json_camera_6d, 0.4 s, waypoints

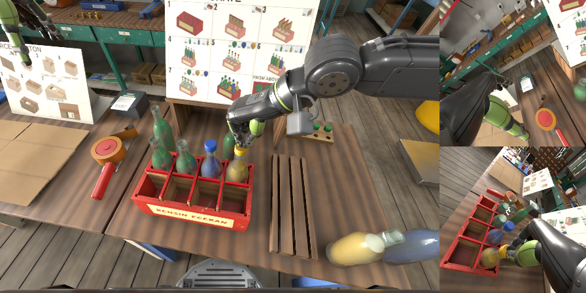R 51 -10 429, 0 62 78, -92 -31 24, 0, tips 14 39 125, 18 49 125, 6 44 66, -10 41 58, -21 40 53. L -386 -218 407, 0 62 78, 1 78 -62, 96, tips 15 12 123, 21 -106 124, 4 -106 125, -13 -107 122, -28 -104 102. Base. Head 0 52. Camera 601, 0 -62 -79
{"right": {"position": [0.051, -0.010, 0.429], "rotation": [-0.389, 0.721, -0.574, -0.921, -0.307, 0.239], "gripper": 0.000, "thumb": [0.014, 0.039, 0.125], "index": [0.018, 0.049, 0.125], "middle": [0.006, 0.044, 0.066], "ring": [-0.010, 0.041, 0.058], "little": [-0.021, 0.040, 0.053]}, "left": {"position": [-0.386, -0.218, 0.407], "rotation": [1.000, -0.006, 0.000, 0.005, 0.782, -0.623], "gripper": 0.096, "thumb": [0.015, 0.012, 0.123], "index": [0.021, -0.106, 0.124], "middle": [0.004, -0.106, 0.125], "ring": [-0.013, -0.107, 0.122], "little": [-0.028, -0.104, 0.102]}, "base": [0.000, 0.000, 0.000], "head": [0.001, 0.901]}

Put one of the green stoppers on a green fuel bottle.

{"right": {"position": [0.051, -0.009, 0.428], "rotation": [-0.389, 0.722, -0.572, -0.921, -0.309, 0.236], "gripper": 0.000, "thumb": [0.015, 0.045, 0.124], "index": [0.018, 0.047, 0.125], "middle": [0.006, 0.043, 0.071], "ring": [-0.010, 0.041, 0.063], "little": [-0.021, 0.039, 0.057]}, "left": {"position": [-0.386, -0.218, 0.406], "rotation": [1.000, -0.006, 0.001, 0.005, 0.783, -0.622], "gripper": 0.096, "thumb": [0.015, 0.012, 0.123], "index": [0.021, -0.106, 0.124], "middle": [0.004, -0.106, 0.125], "ring": [-0.013, -0.107, 0.122], "little": [-0.028, -0.104, 0.102]}, "base": [0.000, 0.000, 0.000], "head": [-0.001, 0.899]}
